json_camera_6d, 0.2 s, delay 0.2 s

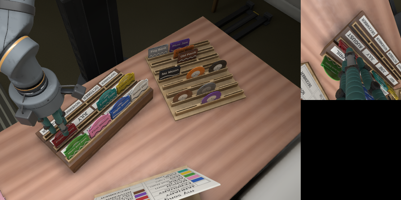R -247 75 716, 0 54 84, -75 -56 36, 26. Base. Camera 764, 0 -54 -84
{"arm": {"position": [-0.247, 0.075, 0.716], "rotation": [-0.663, 0.629, -0.405, -0.748, -0.559, 0.358], "gripper": 0.026}, "base": [0.000, 0.000, 0.000]}

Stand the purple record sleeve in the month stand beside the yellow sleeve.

{"arm": {"position": [-0.193, 0.012, 0.728], "rotation": [-0.709, 0.594, -0.380, -0.705, -0.598, 0.380], "gripper": 0.026}, "base": [0.000, 0.000, 0.000]}
